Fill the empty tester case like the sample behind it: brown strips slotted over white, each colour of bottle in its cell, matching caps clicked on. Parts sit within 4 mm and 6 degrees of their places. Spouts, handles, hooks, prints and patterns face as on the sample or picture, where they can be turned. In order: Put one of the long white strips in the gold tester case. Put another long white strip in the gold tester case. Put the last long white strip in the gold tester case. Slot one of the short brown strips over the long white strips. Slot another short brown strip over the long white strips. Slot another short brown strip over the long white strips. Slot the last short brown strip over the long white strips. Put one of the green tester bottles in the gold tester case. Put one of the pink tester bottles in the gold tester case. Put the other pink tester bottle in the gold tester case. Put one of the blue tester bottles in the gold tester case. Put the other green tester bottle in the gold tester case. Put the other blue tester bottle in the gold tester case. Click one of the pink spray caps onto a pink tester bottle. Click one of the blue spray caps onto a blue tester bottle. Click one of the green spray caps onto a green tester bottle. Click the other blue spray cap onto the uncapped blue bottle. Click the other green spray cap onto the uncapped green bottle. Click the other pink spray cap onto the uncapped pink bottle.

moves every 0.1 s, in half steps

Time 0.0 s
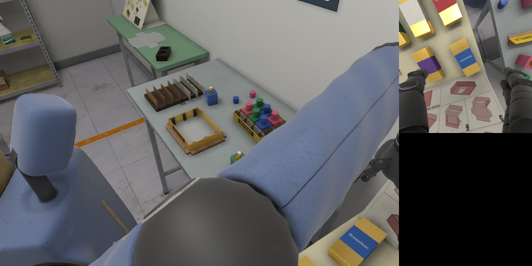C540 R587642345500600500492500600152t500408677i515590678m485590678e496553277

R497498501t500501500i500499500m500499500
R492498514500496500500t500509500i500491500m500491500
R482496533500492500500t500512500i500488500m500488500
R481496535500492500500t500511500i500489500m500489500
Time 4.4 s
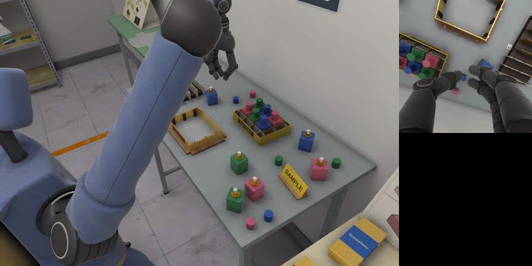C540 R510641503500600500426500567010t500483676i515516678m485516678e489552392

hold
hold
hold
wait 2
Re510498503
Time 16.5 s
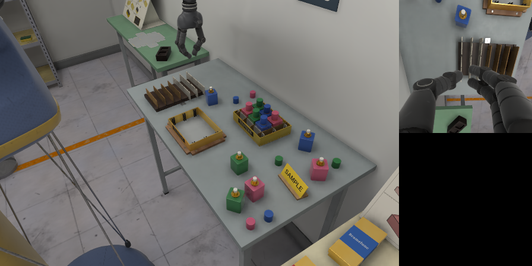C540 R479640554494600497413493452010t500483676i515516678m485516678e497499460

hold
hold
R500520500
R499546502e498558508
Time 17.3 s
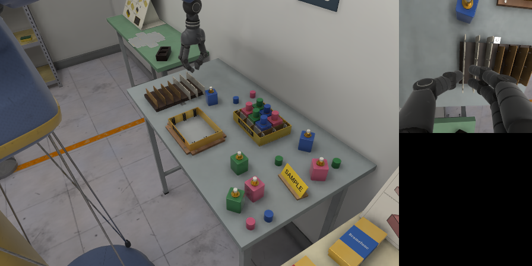C540 R481660555493600496413492452010t500483676i515516678m485516678e495517463

R496550500e492566498
R499536497
R497526501
R496520500501498498500
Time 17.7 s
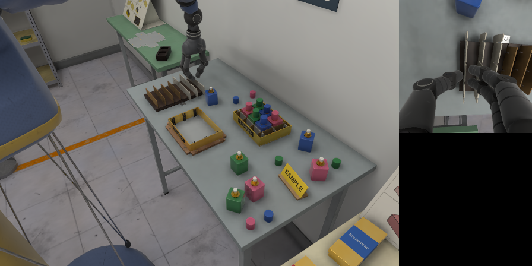C540 R481669555494600497413493452010t500483676i515516678m485516678e494527463

R497510498
R498502499
hold
hold
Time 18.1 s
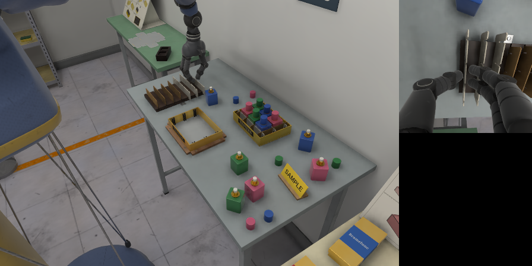C540 R481671555494600497413493451010t500483676i515516678m485516678e493528463

R499504497t500504500i500496500m500496500
R497508496t500505500i500495500m500495500
R497506498t500505500i500495500m500495500
Rt500505500i500495500m500495500
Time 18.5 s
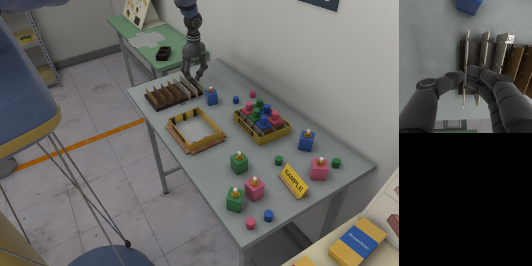C540 R481672555494600497413493451001t500488677i515511678m485511678e493529463

Rt500505500i500495500m500495500
Rt500506497i500495498m500495498
R498494499t500512493i500490495m500490495
R498476499t500518490i500486493m500486493
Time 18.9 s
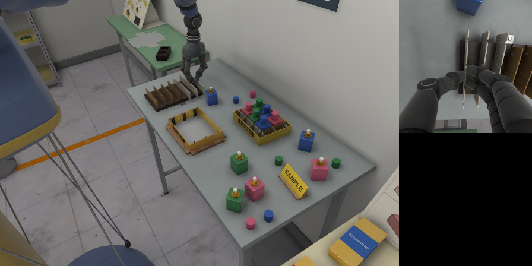C540 R481672555494600497413493451000t500489676i515509678m485509678e493529463

R497454496
R500432488t500518491
R501416478
R503420454
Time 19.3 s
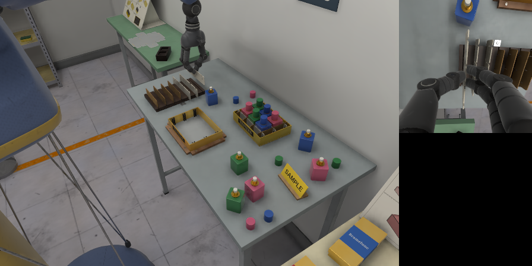C540 R481656551495600497413494451000t500490676i515509678m485509678e499518459

R506436430
R511458415e564458442
R512476404e563470436
R511490398499500502500e564484430
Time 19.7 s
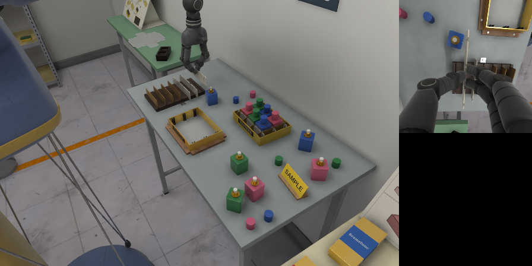C540 R484649531495600498413494451000t500490676i515509678m485509678e514507445

R511496397e559490430
R513498398e555490430
R511500398e549492431
R509500397e549494429
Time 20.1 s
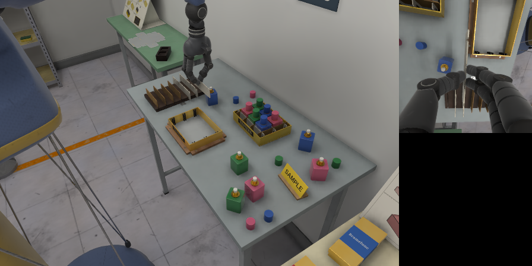C540 R487649508494600498413494451000t500490676i515509678m485509678e527504429

R512496399e543494430
R513504398e543498426
R512512399e536506431
R509524414
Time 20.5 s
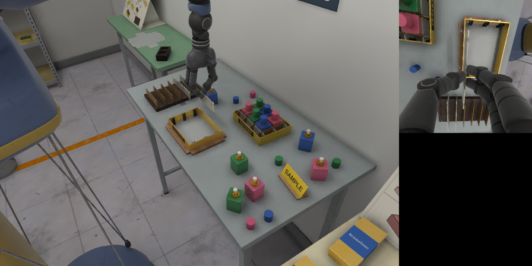C540 R490651486494600498413494451000t500490676i515509678m485509678e537503412

R506536430e527546447
R503538458e525560455
R500536479e513550477
R498520495
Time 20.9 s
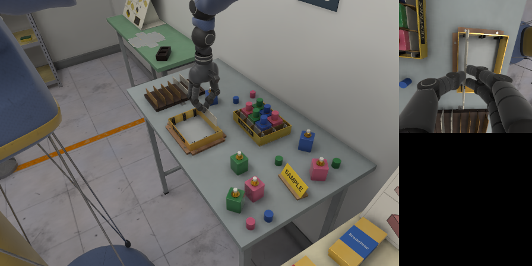C540 R491660477494600497413493451000t500490676i515509678m485509678e541512403

R497502501
hold
hold
R498498499
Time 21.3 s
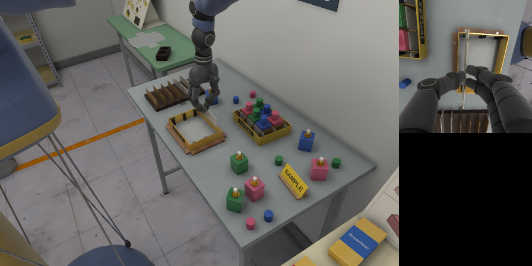C540 R491660477494600497413493451000t500490676i515509678m485509678e541513403

R497504501498500499500
R496508503497500498500
R495508502495500497500
R495508502495500497500
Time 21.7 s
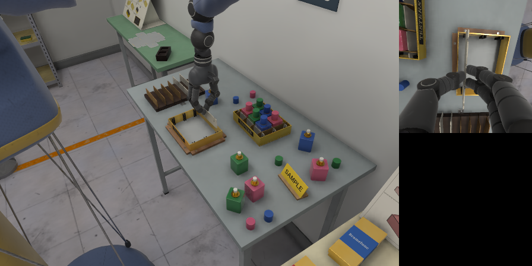C540 R491662478495600494413493452000t500490676i515509678m485509678e540514406

R497508501497500498500
R497508501496500500500
R496508500494500499500
R495508502
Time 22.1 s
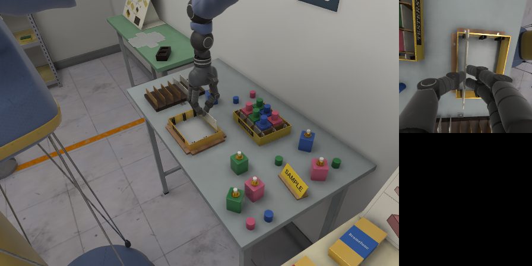C540 R491664478496599491413492452000t500490676i515509678m485509678e538515410

R495508504
R496506503502500501500
R497506501503500502500
R499508497506500501500
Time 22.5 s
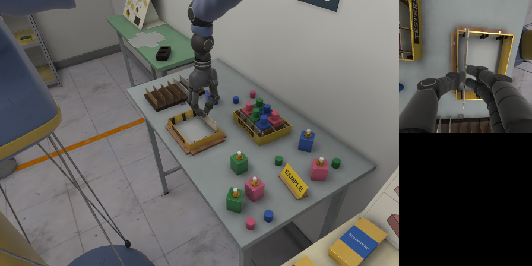C540 R491666478495600492413492452000t500490676i515509678m485509678e538517410

R499508497508500502500
R497508496507500504500
R498508499
R498508499
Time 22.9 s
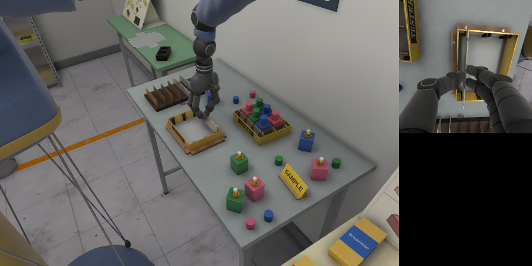C540 R491668478493600496413492451000t500490676i515509678m485509678e540519405

R497508501
R497510501
R498510499
R498508499
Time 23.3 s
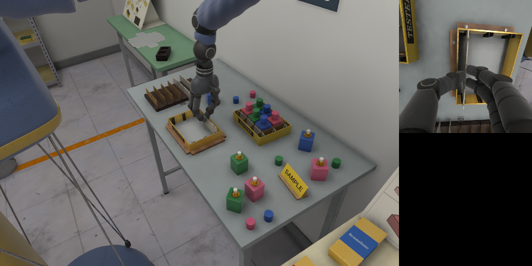C540 R491671478493600496413492451000t500490676i515509678m485509678e540521406

hold
hold
hold
R497494498t500510496i500492497m500492497
R497492498t500501500i500499500m500499500
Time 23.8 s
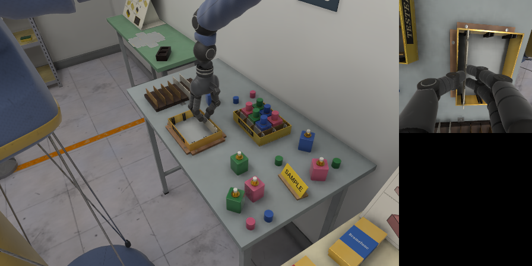C540 R491671477493600496413492451000t500490676i515509678m485509678e540522405

R497494501t500499500i500501500m500501500
Rt500498500i500503500m500503500
Rt500497499i500504499m500504499
Rt500497499
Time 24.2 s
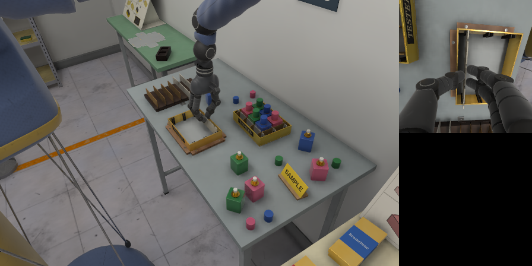C540 R491671478493600496413492451002t500487676i515512678m485512678e540521405

Ri500503500m500503500
Rt500498500
Rt500498501
hold
